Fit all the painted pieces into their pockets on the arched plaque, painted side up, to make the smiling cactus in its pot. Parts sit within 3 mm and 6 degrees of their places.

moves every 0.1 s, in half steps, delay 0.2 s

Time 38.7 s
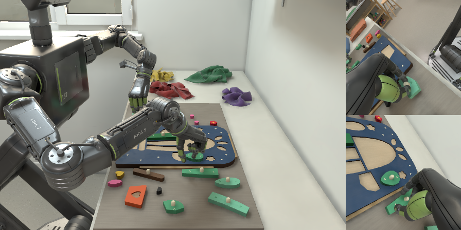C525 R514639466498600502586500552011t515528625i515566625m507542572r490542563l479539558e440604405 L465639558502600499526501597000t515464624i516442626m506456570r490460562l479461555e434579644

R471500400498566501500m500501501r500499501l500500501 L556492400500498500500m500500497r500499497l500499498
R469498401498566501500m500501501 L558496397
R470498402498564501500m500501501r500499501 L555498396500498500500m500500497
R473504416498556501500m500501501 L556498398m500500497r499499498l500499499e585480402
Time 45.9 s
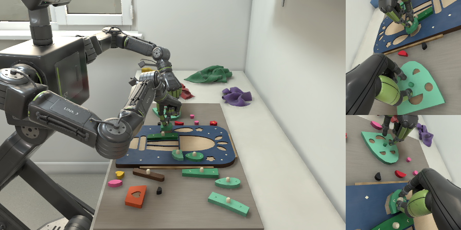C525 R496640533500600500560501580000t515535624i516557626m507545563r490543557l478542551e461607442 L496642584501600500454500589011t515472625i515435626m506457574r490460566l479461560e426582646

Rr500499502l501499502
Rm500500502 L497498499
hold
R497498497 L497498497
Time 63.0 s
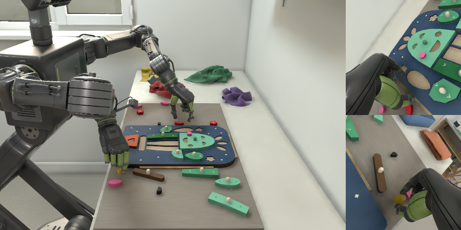C525 R462644465498600501550501414012t515528624i515565625m506544569r490540561l479540555e455567418 L510639546501600500409501541027t515483625i515424626m506457574r490459564l478460558e465576625

R556486541502432499500m500500497r500501497l500501498e488478492 L493524520501496502500r500501501l500500501
R550492541500430500500e489486487 L498514505
R541496540500430500500t500508498m500500497l500501498e487490488 L497506499
R535498542501430497500m500501498r500501499e486494480 L497500499
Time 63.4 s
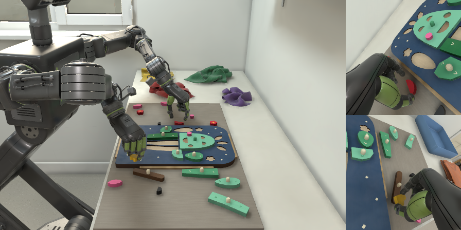C525 R474638474498600500587502450012t515528624i516565625m507544565r490541558l479541552e452558417 L507644555501600500407501536027t515483625i515424625m506457574r490460566l478461559e456578633

R527498543503430497500e484498480
R520500542502430499500e485496482
R513500540502430499500m500500499r499501499
R507498542502430499500
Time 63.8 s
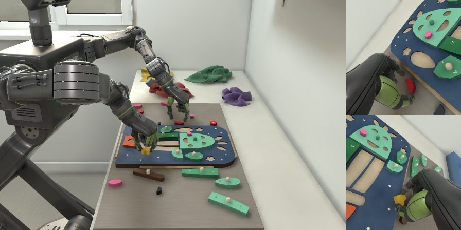C525 R481638483499600500600501501012t515528624i515565625m507545563r490541557l478541551e449557414 L507645555501600500407501536027t515483625i515424625m506457574r490460566l479461559e456579633

R496500542502430499500e492492495
R490500542502430499500
R484500542503430501500
R477500541501430502500
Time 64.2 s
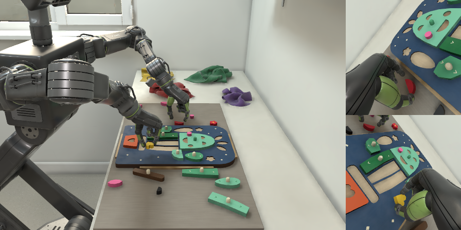C525 R482638492500600500589500546012t515528624i515565625m507545562r490542556l478541551e447556412 L507645555501600500407501536027t515483625i515424625m506457574r490460566l479461559e456578633

R468500540500430500500
R462500540500432500500e512460543
R461498534500440500500e510456550
R464498529502448499500e511478536
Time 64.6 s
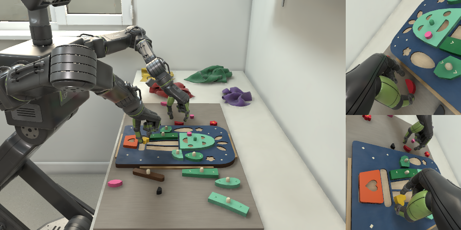C525 R477638501500600499554501584012t515528624i515565625m507545562r490542556l478541551e448550417 L507645555501600500407501536027t515483625i515424625m506457574r490460566l479461559e456578633

R463500527502452499500e516528503
R459506526500450500500
R459510522500454500500
R471512515502470499500
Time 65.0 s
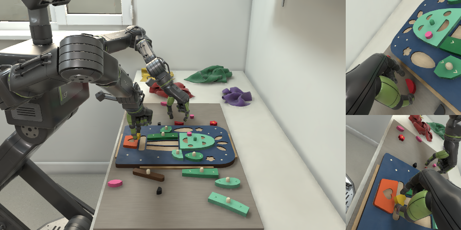C525 R469638508500600500517500598012t515528624i515565625m507545562r490542556l478541551e451547423 L507645555501600500407501536027t515483625i515424625m506457574r490460566l479461559e456578633

R486512507500488500500
hold
hold
hold
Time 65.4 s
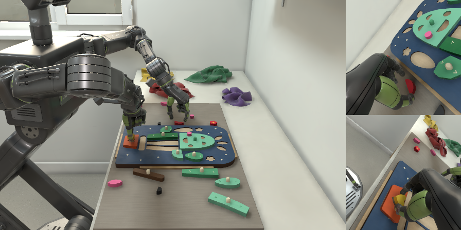C525 R464641511500600500499500600012t515528624i515565625m507545562r490542556l478541551e455556422 L507645555501600500407501536027t515483625i515424625m506457574r490460566l479461559e456578633

R499502498503500501500 L499502498502500499500
R499504498 L499508498
R499504498502498499500 L497514499
L497516499
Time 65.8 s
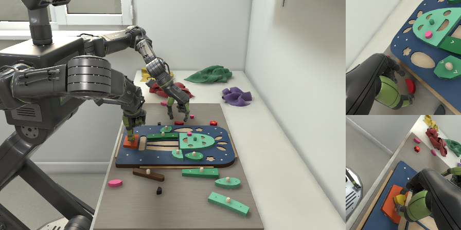C525 R464642511500600500499500600012t515528624i515565625m507545562r490542556l478541551e455557422 L507645555501600500407501536027t515483625i515424625m506457574r490460566l479461559e457578633

R498504501 L497512499
R497504499 L497508497
R497504499 L497504499
R497504499
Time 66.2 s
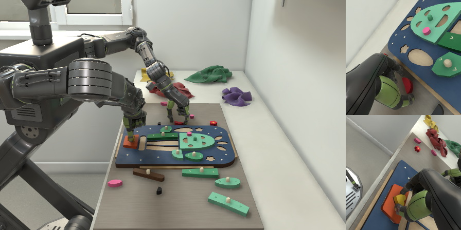C525 R465643511500600501498499600012t515528624i515565625m507545562r490542556l478541551e455558422 L507649555501600500407501536027t515483625i515424625m506457574r490460566l479461559e457580632

hold
hold
Rt501506499i500494499r500501500 L499498496t500494500i500505500
R497502499t500502500i500498500
Rt500499500i500501500r500499500 Lt500495500i500505500
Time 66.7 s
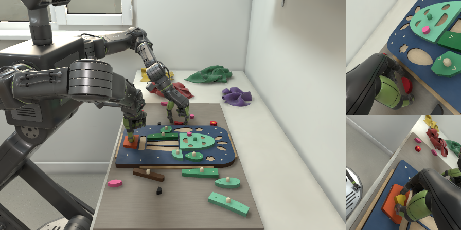C525 R465643511500600501498499600012t515528624i515565625m507545562r490542556l478541551e455559422 L507649555501600500407501536027t515483625i515424625m506457574r490460566l479461559e457580632

R499500496t500497500i500504500r500499500 Lt500495500i500505500
R499494496t500496500i500506500 Lt500499500i500501500
R498484494t500494500i500508500m500499505r500500503l500500503 L499496498t500495499i500504499m500500499r500500499
R496474478t500497500m500499506r500499504l500499503 L499488498t500494498i500506498m500500497r500500497l500500497
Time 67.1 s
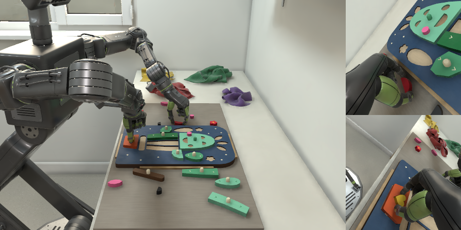C525 R465644511500600501498499600015t515525624i515566625m507545562r490542556l478541551e455559422 L507649555501600500407501536020t515477625i515428626m506457574r490460566l479461559e458580632

R493470453500502500500i500502500m500500506r500499507l500498506e465490453 L497478499t500492498i500508498l501500497
R488480421500504500500m500500506e444496429 L497462493500504500500i501507499m500500497r500500497
R485492399500504500500m500500505r500500504l500500503 L498450484500512500500m500500497r500500497l501499498
R486498390500504500500m500500504r500500502l501500502 L502452461502530499500i501507499m500500497l500500498
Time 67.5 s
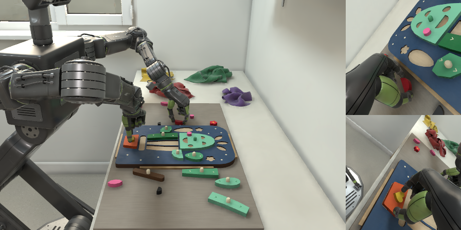C525 R464639506500600501499499600022t515521624i515573625m507544568r490541561l478540555e451558416 L508647555501600500407501536018t515476624i515429625m506456571r490460563l479461557e457579632

R486498390r500500502e406530414 L508464435502550499500m500500497r500500497l500500498
R486498390500502500500e401528428 L511480421500562500500m500500497r500499498l500499498
R488500389498504501500l500500501e395528437 L510492419498564501500t501492499i501508499r500499498
R489504391498504501500e395530448 L508498420498564501500t501491498i501509498m500499498r500499498l500499498
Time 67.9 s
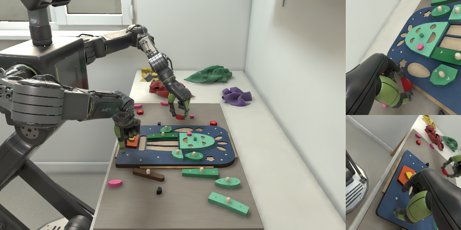C525 R461638480501600501502499600022t515521624i515573625m507544574r490540566l479539559e426564392 L509638545501600501420500560018t515476624i515429625m506456567r490460560l479460554e463575627

R487508398499504498500e406530465 L509496422500566500500m500499498
R490518423 L509496422499566498500r500499498l500499498
R494524451 L509498422499564498500m500499498
R500522477 L507502433500556500500e545512432
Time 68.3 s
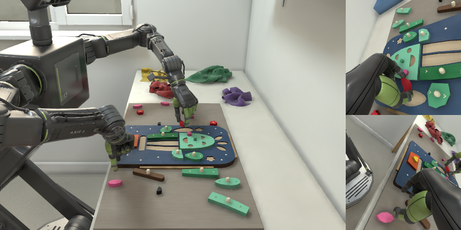C525 R458640457502600501506499600022t515521624i515573625m507544574r490540566l478539560e406571383 L512637527501600501458500591018t515476624i515430625m506455564r490459558l478459552e475574614

R500514494 L506502447498546501500r499499499
R498506501498500501500 L503504467497530499500
L498510488497514499500
hold
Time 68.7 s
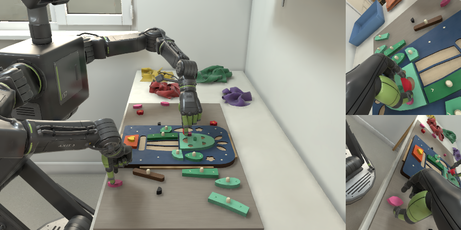C525 R458644452501600501505499600022t515521624i515573625m507544574r490540566l478539560e405571383 L514638514501600500492500600019t515476624i515430625m506455563r490458556l478458551e482576604

R499498503
hold
hold
hold
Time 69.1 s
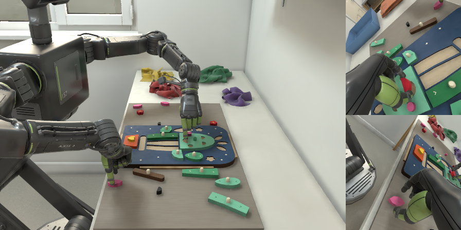C525 R458645452501600500505500600022t515521624i515573625m507544574r490540566l478539560e405571383 L514639512502600499499501600019t515476624i515430625m506455563r490458556l478458551e482578602

hold
R497496503 L499498503
R498496505 L500500504
R500498504
hold
